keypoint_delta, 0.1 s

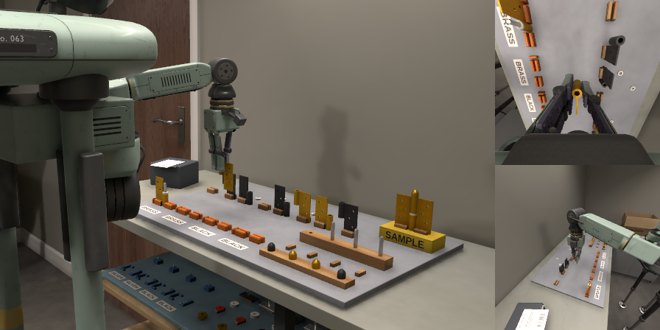R -65 289 1379, 0 100 1, 73 -1 68, 14. Base. Camera 425, 0 21 98, 100 -2 0

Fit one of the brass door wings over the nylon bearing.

R455499501510500507490500488
